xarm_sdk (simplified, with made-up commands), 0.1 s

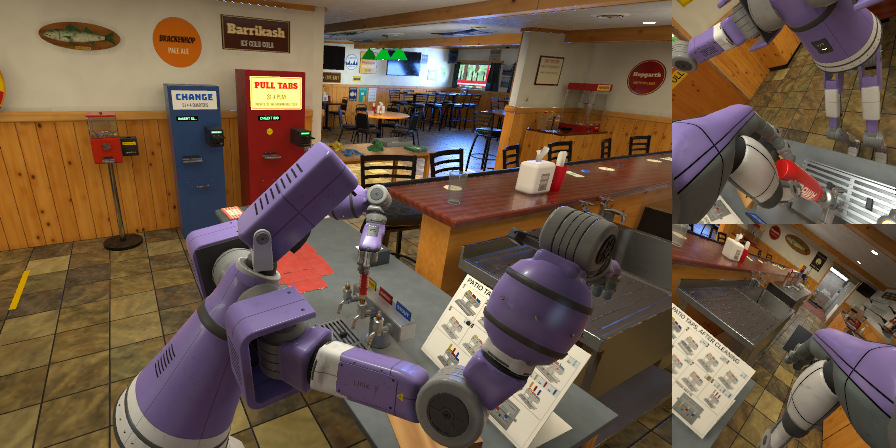R 498 -453 522, 21 7 -97, 97 12 22, 96, tips 15 -12 123, 21 106 124, 4 106 125, -12 107 122. L 465 127 312, 1 1 -100, 67 74 1, 22, tips 16 -26 125, 24 -62 126, 6 -63 125, -10 -43 56. Base. Camera -152 -737 881, 47 80 -38, 87 -49 4
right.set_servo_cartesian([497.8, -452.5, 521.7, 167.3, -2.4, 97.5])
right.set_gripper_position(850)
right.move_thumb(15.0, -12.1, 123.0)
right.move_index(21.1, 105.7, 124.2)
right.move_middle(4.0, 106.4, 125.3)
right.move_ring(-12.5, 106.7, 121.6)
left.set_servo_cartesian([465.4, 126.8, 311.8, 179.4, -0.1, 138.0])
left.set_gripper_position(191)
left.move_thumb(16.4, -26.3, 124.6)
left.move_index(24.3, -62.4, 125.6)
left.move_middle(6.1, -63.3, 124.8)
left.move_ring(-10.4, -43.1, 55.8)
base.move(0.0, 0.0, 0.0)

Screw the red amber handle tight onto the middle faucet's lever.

right.set_servo_cartesian([497.7, -453.1, 521.7, 167.3, -2.4, 97.6])
left.set_servo_cartesian([463.8, 125.7, 309.8, 179.4, -0.6, 109.5])
left.set_gripper_position(59)
left.move_thumb(17.5, -53.3, 115.4)
left.move_index(21.8, -48.6, 120.8)
left.move_middle(6.0, -53.0, 120.2)
left.move_ring(-10.6, -42.2, 56.5)
base.move(0.0, -0.2, 0.0)
